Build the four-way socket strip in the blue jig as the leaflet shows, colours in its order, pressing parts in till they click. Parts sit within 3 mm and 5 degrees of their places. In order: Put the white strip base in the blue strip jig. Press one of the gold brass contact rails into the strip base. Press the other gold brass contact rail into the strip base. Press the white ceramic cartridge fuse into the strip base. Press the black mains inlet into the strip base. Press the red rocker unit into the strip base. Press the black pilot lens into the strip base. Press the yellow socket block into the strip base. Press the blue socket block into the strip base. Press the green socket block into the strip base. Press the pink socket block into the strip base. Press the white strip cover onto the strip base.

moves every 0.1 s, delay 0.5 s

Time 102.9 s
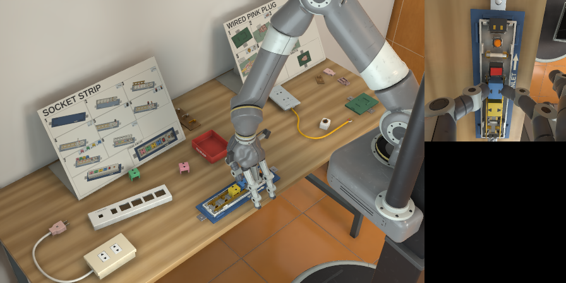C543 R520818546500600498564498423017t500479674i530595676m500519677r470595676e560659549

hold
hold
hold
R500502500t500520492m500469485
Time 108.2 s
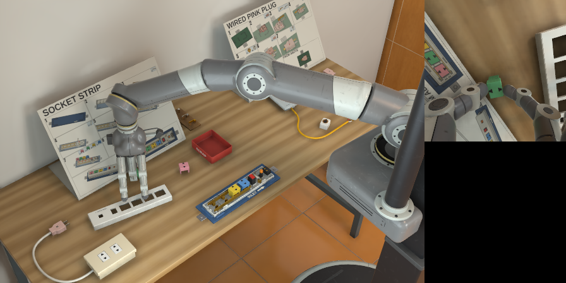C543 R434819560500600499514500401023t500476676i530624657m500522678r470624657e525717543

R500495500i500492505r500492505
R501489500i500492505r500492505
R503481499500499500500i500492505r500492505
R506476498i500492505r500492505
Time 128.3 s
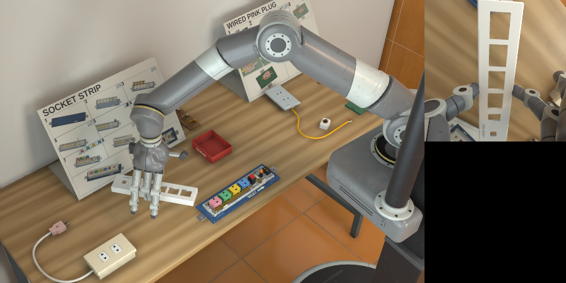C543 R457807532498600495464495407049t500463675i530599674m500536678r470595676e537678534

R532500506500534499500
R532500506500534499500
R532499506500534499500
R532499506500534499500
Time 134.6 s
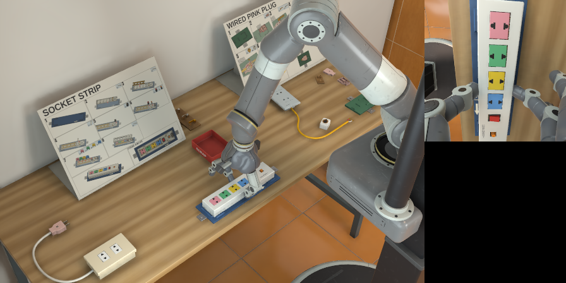C543 R516819543497600504436495577051t500462675i530595676m500537677r470594676e551659519

R500499500t500497501i500516490r500516490
R500496500i500513491m500501501r500515489
R501491500i500512491r500512491
R501485500
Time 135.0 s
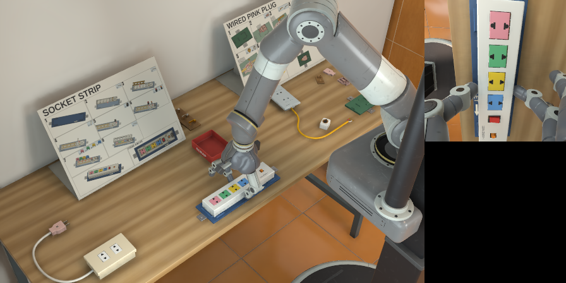C543 R516820543497600504436495577060t500458675i530598674m500541677r470598675e550659519

R501480500i500505496r500503497e513488490
R500475500r500502498e517486488
R500472500r500503497e519485489
R500475501r500505496e517487491
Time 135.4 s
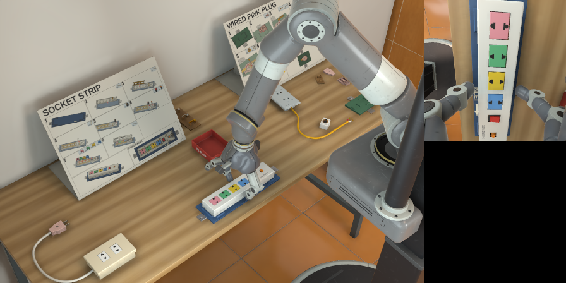C543 R516818543497600504436495577068t500453676i530618663m500544678r470619662e552658518

R500481501
R500487500r500503497
R500492499
R500496500
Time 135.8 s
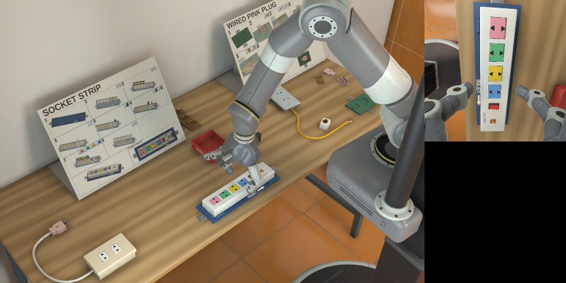C543 R516809543497600504436495577068t500453676i530625657m500545678r470621660e560652514

hold
hold
hold
hold
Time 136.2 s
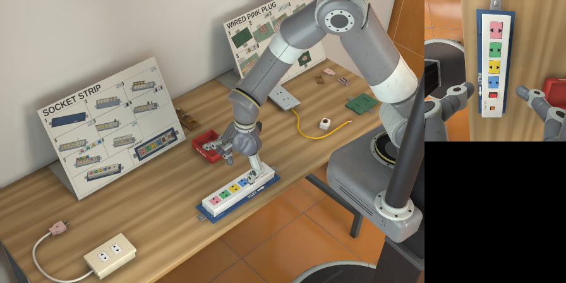C543 R517801543497600504436495577068t500453676i530625657m500545678r470625657e564648512

hold
R500501500
hold
hold
hold
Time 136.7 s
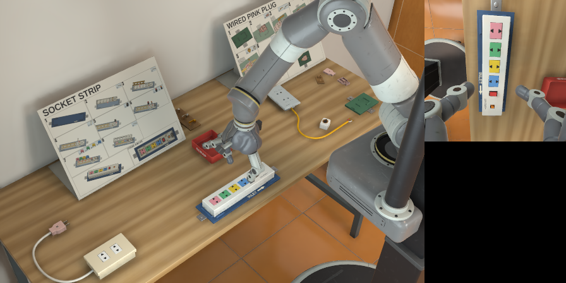C543 R517800543497600504436495577068t500453676i530625657m500545678r470625656e565648512

hold
hold
hold
hold
hold
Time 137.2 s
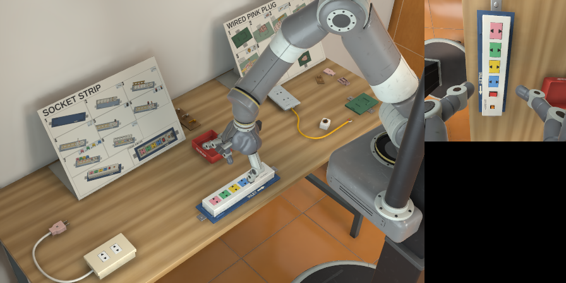C543 R516800543497600504436495577068t500453676i530625657m500545678r470625656e564648512

hold
hold
hold
hold
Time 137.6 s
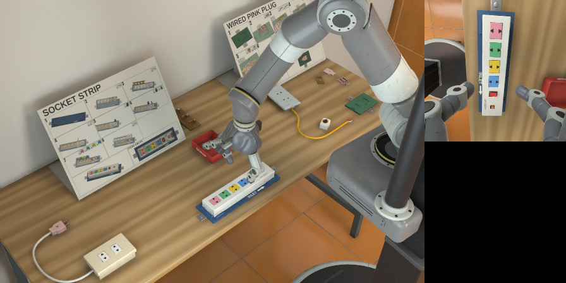C543 R516800543497600504436495577068t500453676i530625657m500545678r470625656e564648512

hold
hold
hold
hold
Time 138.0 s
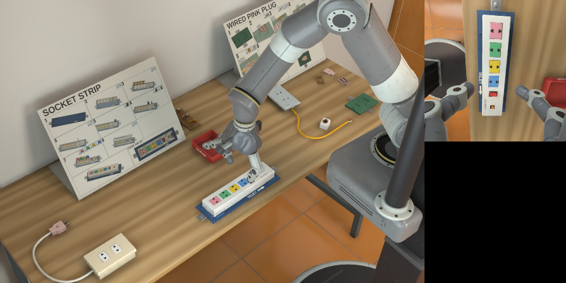C543 R516800543497600504436495577068t500453676i530625657m500545678r470625656e564648512

done
